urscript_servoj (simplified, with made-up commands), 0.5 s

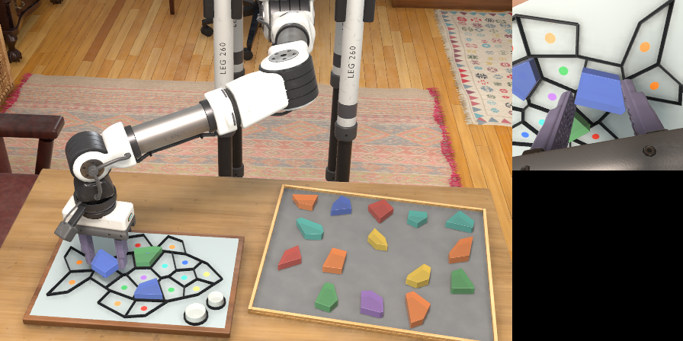R joints -7 99 102 75 78 81 -58, 771 -303 60, -1 0 -100, -14 -99 0, 49. Torso joints 668. Base. Camera 1680 18 946, -80 -5 -60, -6 100 0
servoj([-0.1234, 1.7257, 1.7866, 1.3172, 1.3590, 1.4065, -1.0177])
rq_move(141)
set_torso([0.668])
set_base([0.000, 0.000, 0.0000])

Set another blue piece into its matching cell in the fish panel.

servoj([-0.1134, 1.7231, 1.7872, 1.3095, 1.3609, 1.4033, -1.0275])
rq_move(161)
